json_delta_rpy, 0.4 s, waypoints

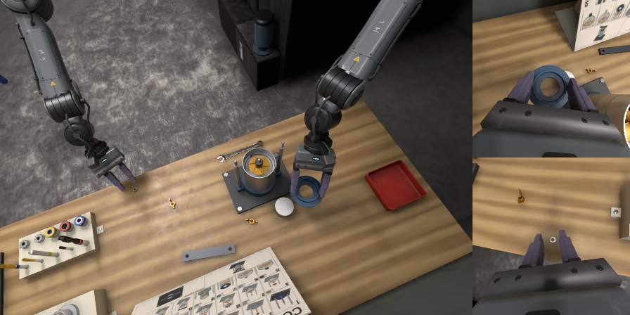R 668 -240 53, 44 47 -77, 73 -68 0, 33. L 658 329 128, 64 -3 -77, -5 -100 0, 67. Base. Camera 892 206 821, -41 -11 -90, -12 99 -7

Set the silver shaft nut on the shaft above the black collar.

{"right": {"position": {"x": 8.5, "y": 10.4, "z": -32.3}, "rotation": {"roll": -0.2, "pitch": -0.3, "yaw": 2.1}}, "left": {"position": {"x": 0.1, "y": 0.5, "z": 0.6}, "grip": 0.61}, "base": {"forward": 0.0, "left": 0.1, "turn_left": 0.0}}
